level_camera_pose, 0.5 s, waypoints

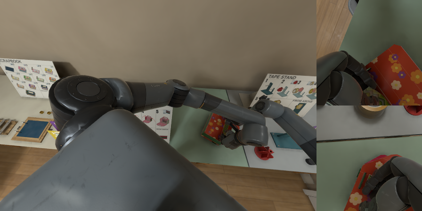R 453 623 291, -49 67 55, 44 74 -50, 13, tips 17 32 124, 25 61 125, 6 61 124, -13 40 67. L 394 616 163, 40 70 59, 35 -72 60, 13, tips 17 -32 123, 25 -61 124, 6 -62 124, -13 -42 59. Base. Head 40 60. Camera 742, 0 87 50, 100 0 0
R613656323451567555544574450013t500500500i500500500m500500500r500500500 L599654291540570559535428560013t500500500i500500500m500500500r500500500 B500500500 E500500

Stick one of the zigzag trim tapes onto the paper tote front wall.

R614658322450567555544574450021m500516504 L598654289540570559536429560018t500503500i501496501m500498500r500502507
